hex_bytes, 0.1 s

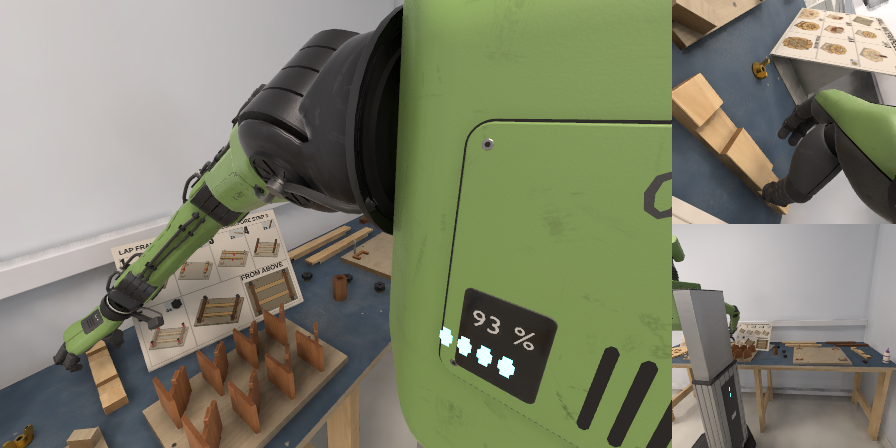R -545 500 512, -38 85 37, -70 0 -71, 57, tips 15 11 124, 24 83 125, 6 83 125, -10 40 66. Base. Camera 567, -1 37 93, 100 3 0

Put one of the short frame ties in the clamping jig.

81F809827800800800687800800800800800800800800800800800800800800800
